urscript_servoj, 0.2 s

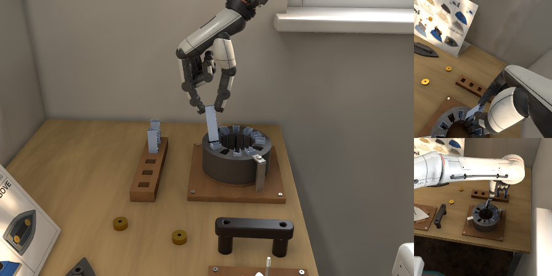R joints 58 20 91 16 71 -84, 478 -420 164, -8 21 -98, 99 -9 -10, 6, tips 21 46 176, 23 82 178, 10 64 89, -14 60 80, -31 59 72. Torso joints 418. Base. Camera 551 370 518, -8 -87 -48, -100 8 1
servoj([1.0111, 0.3568, 1.5866, 0.2789, 1.2457, -1.4654])
rq_move(244)
set_thumb([0.021, 0.046, 0.176])
set_index([0.023, 0.082, 0.178])
set_middle([0.010, 0.064, 0.089])
set_ring([-0.014, 0.060, 0.080])
set_little([-0.031, 0.059, 0.072])
set_torso([0.418])
set_base([0.000, 0.000, 0.0000])

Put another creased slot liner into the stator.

servoj([1.0113, 0.3604, 1.5888, 0.2853, 1.2381, -1.4680])
rq_move(255)
set_thumb([0.022, 0.054, 0.175])
set_index([0.024, 0.076, 0.176])
set_little([-0.030, 0.059, 0.073])
